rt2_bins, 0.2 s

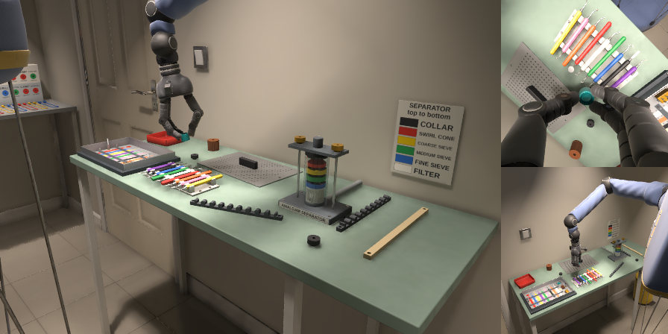R 661 -293 989, 0 -18 -98, -5 98 -18, 17, tips 0 -20 176, 15 20 178, -15 19 178. Base. Camera -481 -652 1267, 94 12 -32, 13 -99 0

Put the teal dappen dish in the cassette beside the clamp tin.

0 156 158 124 124 128 132 252 128 128 128 128 128 128 128 128 128 128 128 128
